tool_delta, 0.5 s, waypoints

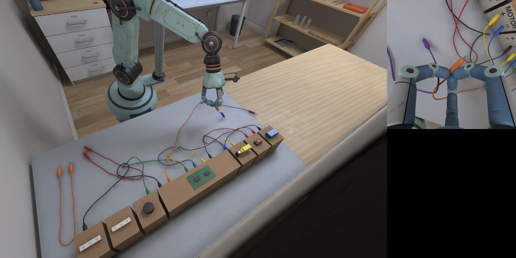R 124 531 564, 15 93 -35, -65 -17 -74, 4, tips 0 -12 132, 10 6 130, -5 5 134. Base. Camera 636, 5 78 63, 100 -6 0

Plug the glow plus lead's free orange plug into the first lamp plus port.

R473639483500505498496t500506496i495498498m510493491 B500500500
